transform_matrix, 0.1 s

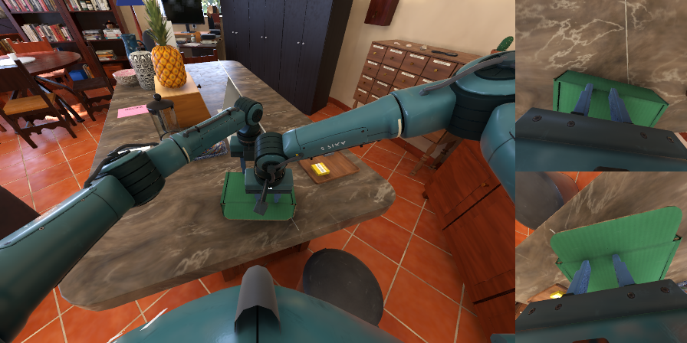R 457 -27 84, 26 -1 -97, 1 100 -1, 40. L 580 23 78, 3 0 -100, 0 -100 0, 30. Base. Head 0 43. Camera 110 0 509, 73 0 -68, 0 -100 0
right matrix: -0.967 0.008 0.255 0.457 0.006 1.000 -0.008 -0.027 -0.255 -0.006 -0.967 0.084; gripper: 0.040
left matrix: 1.000 0.000 0.025 0.580 0.000 -1.000 -0.002 0.023 0.025 0.002 -1.000 0.078; gripper: 0.030
base: 0.000 0.000 0.000
head: -0.001 0.752

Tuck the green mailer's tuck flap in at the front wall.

right matrix: -0.967 0.017 0.255 0.429 0.015 1.000 -0.010 -0.019 -0.255 -0.005 -0.967 0.082
left matrix: 1.000 0.001 0.021 0.580 0.001 -1.000 -0.002 0.024 0.021 0.002 -1.000 0.066
head: 0.001 0.751
